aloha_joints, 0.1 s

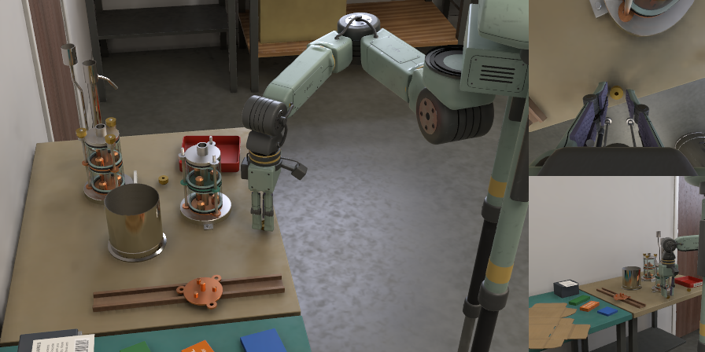R joints 58 90 -95 132 -93 86 -108, 578 48 32, 0 0 -100, 3 -100 0, 30. Torso joints 580. Base. Camera 267 1300 1026, 20 -80 -57, -97 -24 0
[1.015, 1.571, -1.664, 2.304, -1.632, 1.502, -1.878, 0.25, 0.580, 0.000, 0.000, 0.000]

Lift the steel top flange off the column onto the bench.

[1.017, 1.597, -1.608, 2.309, -1.575, 1.525, -1.835, 0.25, 0.580, 0.000, 0.000, 0.000]
